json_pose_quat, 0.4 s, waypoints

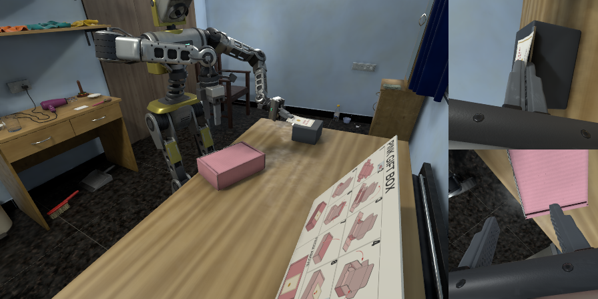R 480 -161 212, 0 0 -100, 99 -17 0, 60. L 528 280 87, 97 -16 -17, -17 3 -98, 0. Base. Camera 1094 -656 528, -65 58 -49, 69 73 -6
{"right": {"position": [0.480, -0.161, 0.212], "rotation": [0.001, 0.765, 0.644, -0.001], "gripper": 0.060}, "left": {"position": [0.528, 0.280, 0.087], "rotation": [0.415, -0.494, 0.585, -0.491], "gripper": 0.000}, "base": [0.000, 0.000, 0.000]}

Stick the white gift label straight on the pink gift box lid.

{"left": {"position": [0.486, 0.269, 0.141], "rotation": [0.415, -0.495, 0.586, -0.490]}}
